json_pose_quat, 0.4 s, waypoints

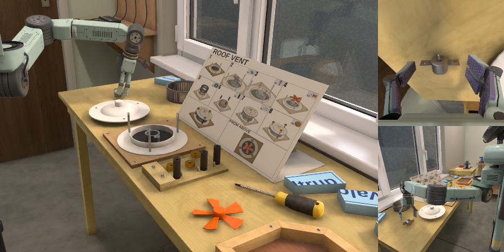R 692 256 49, -18 29 -94, -38 -90 -21, 95. Base. Camera 134 -1264 568, 46 79 -40, 86 -50 1
{"arm": {"position": [0.692, 0.256, 0.049], "rotation": [0.129, -0.968, 0.182, 0.116], "gripper": 0.095}, "base": [0.000, 0.000, 0.000]}

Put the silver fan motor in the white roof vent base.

{"arm": {"position": [0.689, 0.267, 0.027], "rotation": [0.122, -0.973, 0.152, 0.121]}}
